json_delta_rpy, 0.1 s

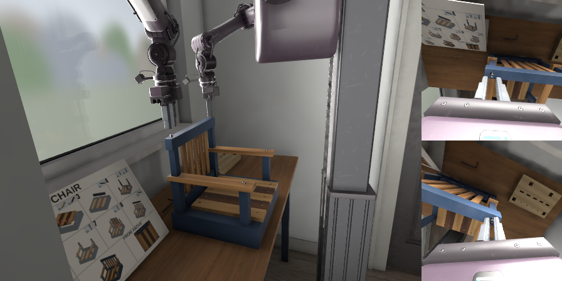R 370 -252 353, 0 0 -100, 32 -95 0, 9. L 409 46 382, 0 0 -100, -11 -99 0, 18. Base. Camera 57 740 546, 29 -91 -29, -96 -28 -7

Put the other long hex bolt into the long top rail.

{"right": {"position": {"x": -0.6, "y": 0.2, "z": 0.2}, "rotation": {"roll": 0.0, "pitch": 0.1, "yaw": -9.4}, "grip": 0.00}}
